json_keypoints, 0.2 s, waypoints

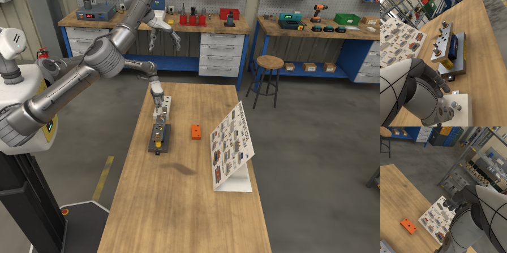R 659 129 573, 0 0 -100, 100 0 0, 104, tips 9 -10 133, 25 112 135, 7 113 135, -11 113 131. L 638 380 99, 1 0 -100, -26 97 0, 28, tips 15 -28 134, 26 -73 136, 6 -72 135, -11 -44 71. Base. Camera 495 -1002 1031, 20 75 -63, 97 -24 3
{"right": {"points": [659.3, 129.1, 692.7, 597.2, 128.9, 572.8, 720.9, 128.8, 572.6], "thumb": [8.8, -10.0, 133.1], "index": [24.9, 112.3, 134.9], "middle": [6.5, 112.7, 135.3], "ring": [-11.4, 113.1, 131.3]}, "left": {"points": [637.1, 380.0, 218.6, 631.6, 403.2, 98.6, 644.0, 356.7, 98.7], "thumb": [14.9, -28.4, 134.2], "index": [26.1, -73.2, 136.0], "middle": [6.4, -72.3, 135.2], "ring": [-10.8, -43.7, 71.1]}, "base": [0.0, 0.0, 0.000]}

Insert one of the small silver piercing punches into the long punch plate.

{"right": {"points": [658.8, 129.4, 692.9, 596.7, 129.2, 573.1, 720.4, 129.2, 572.8], "thumb": [8.8, -9.9, 133.1]}, "left": {"points": [636.8, 379.7, 218.7, 631.1, 403.3, 98.7, 643.6, 356.8, 98.7], "thumb": [15.0, -29.0, 134.4], "ring": [-10.8, -43.9, 70.9]}}
